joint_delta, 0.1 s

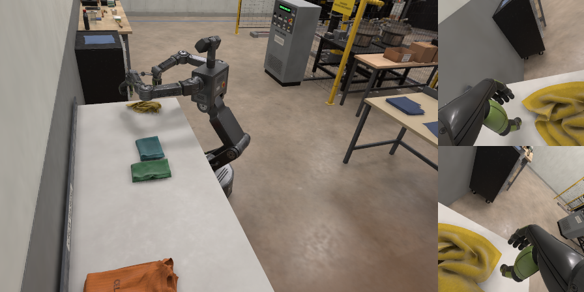R joints 98 -12 -98 75 76 -107 134, 461 91 949, -3 3 -100, 64 -76 -4, 47, tips 15 16 124, 21 78 125, 4 78 125, -13 79 122, -28 81 109. L joints 88 55 -86 92 74 -60 26, 578 270 948, -3 1 -100, -97 25 3, 44, tips 15 -17 124, 21 -76 125, 4 -77 125, -13 -77 121, -28 -79 109. Torso joints 385. Base. Camera -919 1856 2001, 33 -75 -58, -89 -45 8

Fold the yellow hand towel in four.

R492502494502494505502501t500500500i500500500m500499500r500500500l500500500 L503493501486504492501501t500500500i500500500m500500500r500499500l500499500 B500500500
